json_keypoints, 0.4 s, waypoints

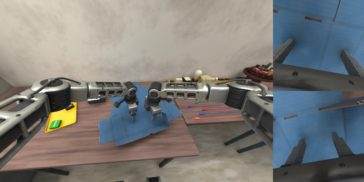R 424 -124 36, 0 0 -100, -97 -24 0, 60. L 466 -2 15, 0 0 -100, 97 22 0, 109. Base. Camera 119 -6 536, 72 -6 -69, -9 -100 0
{"right": {"points": [424.0, -123.3, 156.0, 463.1, -114.0, 36.0, 385.0, -133.1, 36.1]}, "left": {"points": [465.7, -2.1, 134.7, 528.7, 12.1, 14.8, 403.0, -16.6, 14.6]}, "base": [0.0, 0.0, 0.000]}

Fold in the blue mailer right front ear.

{"right": {"points": [431.1, -120.6, 143.4, 490.1, -105.6, 23.5, 372.3, -136.0, 23.4]}, "left": {"points": [463.5, -2.4, 129.7, 526.8, 12.1, 9.7, 399.9, -16.2, 9.7]}, "base": [0.0, 0.1, 0.000]}
